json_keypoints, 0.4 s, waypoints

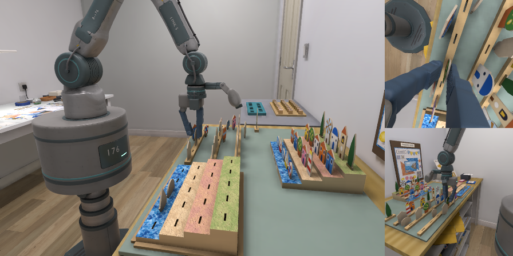R 454 118 62, 0 0 -100, 96 27 0, 14. Base. Camera 822 -616 335, -45 85 -29, 89 46 -3
{"arm": {"points": [453.4, 117.9, 181.9, 437.2, 113.0, 61.9, 469.9, 122.3, 61.9]}, "base": [0.0, 0.0, 0.000]}

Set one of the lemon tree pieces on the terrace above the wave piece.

{"arm": {"points": [449.9, 116.4, 169.2, 433.9, 111.6, 49.2, 466.6, 120.8, 49.3]}, "base": [-0.1, 0.0, 0.000]}
